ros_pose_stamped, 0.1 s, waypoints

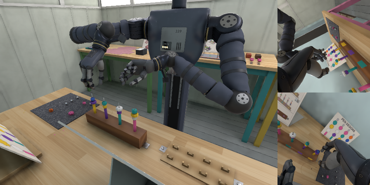R 469 -213 166, 0 0 -100, 99 -12 0, 30, tips 14 24 125, 24 69 126, 6 69 126, -10 41 66, -22 39 59. L 408 -98 169, 96 -12 -26, 12 99 0, 28, tips 15 -25 124, 24 -69 126, 6 -68 125, -10 -40 66, -21 -39 60. Base. Camera 885 204 407, -79 -41 -46, -45 89 -3
right_pose: {position: {x: 0.4688, y: -0.2130, z: 0.1660}, orientation: {x: 0.750, y: 0.662, z: -0.001, w: 0.002}}
right_gripper: {position: 0.0300}
right_thumb: {thumb_x: 0.0144, thumb_y: 0.0242, thumb_z: 0.1249}
right_index: {index_x: 0.0241, index_y: 0.0693, index_z: 0.1256}
right_middle: {middle_x: 0.0059, middle_y: 0.0692, middle_z: 0.1259}
right_ring: {ring_x: -0.0101, ring_y: 0.0405, ring_z: 0.0661}
right_little: {little_x: -0.0218, little_y: 0.0390, little_z: 0.0592}
left_pose: {position: {x: 0.4084, y: -0.0976, z: 0.1687}, orientation: {x: 0.049, y: 0.792, z: -0.036, w: 0.607}}
left_gripper: {position: 0.0281}
left_thumb: {thumb_x: 0.0147, thumb_y: -0.0254, thumb_z: 0.1241}
left_index: {index_x: 0.0240, index_y: -0.0687, index_z: 0.1257}
left_middle: {middle_x: 0.0063, middle_y: -0.0683, middle_z: 0.1254}
left_ring: {ring_x: -0.0098, ring_y: -0.0404, ring_z: 0.0659}
left_little: {little_x: -0.0214, little_y: -0.0386, little_z: 0.0598}
base: {forward: 0.0000, left: 0.0000, turn_left: 0.000}

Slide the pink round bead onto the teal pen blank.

right_pose: {position: {x: 0.4487, y: -0.2795, z: 0.1408}, orientation: {x: 0.750, y: 0.662, z: -0.001, w: 0.003}}
right_gripper: {position: 0.0295}
right_thumb: {thumb_x: 0.0146, thumb_y: 0.0242, thumb_z: 0.1249}
right_middle: {middle_x: 0.0058, middle_y: 0.0693, middle_z: 0.1259}
right_ring: {ring_x: -0.0101, ring_y: 0.0408, ring_z: 0.0655}
right_little: {little_x: -0.0216, little_y: 0.0393, little_z: 0.0594}
left_pose: {position: {x: 0.4089, y: -0.0978, z: 0.1684}, orientation: {x: 0.048, y: 0.792, z: -0.035, w: 0.607}}
left_thumb: {thumb_x: 0.0148, thumb_y: -0.0249, thumb_z: 0.1240}
left_index: {index_x: 0.0240, index_y: -0.0687, index_z: 0.1256}
left_middle: {middle_x: 0.0063, middle_y: -0.0684, middle_z: 0.1254}
left_ring: {ring_x: -0.0098, ring_y: -0.0404, ring_z: 0.0656}
left_little: {little_x: -0.0212, little_y: -0.0386, little_z: 0.0599}
